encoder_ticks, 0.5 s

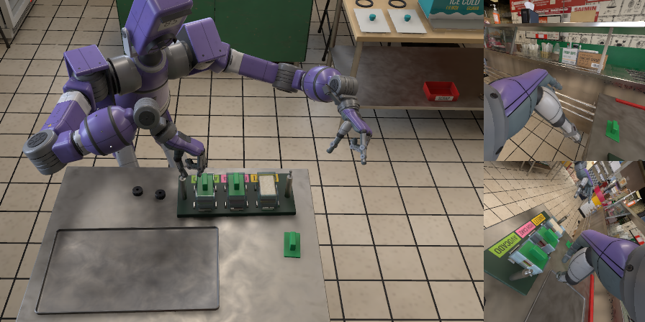R joints 121 43 -67 118 79 -74 5, 501 -50 993, 24 -10 -96, 42 91 2, 12, tips 15 28 124, 15 66 126, 6 44 74, -10 40 66. L joints 81 58 -17 82 81 -55 26, 664 369 1010, 38 -60 -70, -92 -27 -27, 72, tips 15 12 123, 15 -106 124, 6 -44 74, -10 -40 67. Torso joints 315. Base. Camera 1420 -445 2019, -61 37 -70, 50 87 3
3429,2541,1288,3395,2951,1204,2109,12,15,28,124,15,66,126,6,44,74,-10,40,66,2970,2703,1859,2976,2964,1423,2349,72,15,12,123,15,-106,124,6,-44,74,-10,-40,67,315,0,0,2048

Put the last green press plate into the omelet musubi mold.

3428,2542,1287,3396,2951,1205,2109,12,15,28,124,14,66,125,6,44,74,-10,41,65,3250,2440,1590,2794,2799,1311,2225,72,15,12,123,16,-106,124,6,-44,74,-10,-40,66,316,0,0,2048
